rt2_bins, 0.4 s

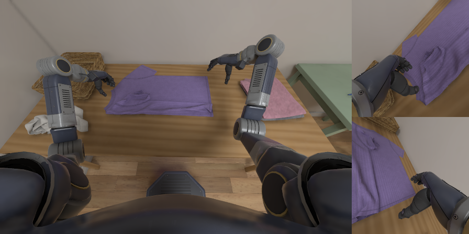R 618 -220 999, 11 8 -99, 73 67 14, 96, tips 15 -12 123, 21 106 124, 4 106 125, -12 107 122, -28 104 102. L 559 360 955, 1 0 -100, -96 27 -1, 57, tips 15 -11 125, 21 -83 126, 4 -83 126, -12 -83 121, -28 -85 110. Base. Head 0 58. Camera 103 1 1409, 53 0 -85, 0 -100 0

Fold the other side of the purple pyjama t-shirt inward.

0 136 137 97 91 101 206 0 128 128 128 128 128 128 128 128 128 128 128 128 128 128 128 128 128 128 128 128 128 103 128 128 128 128 128 128 128 128 128 128 128 128 128 128 128 128 128 128 128 128
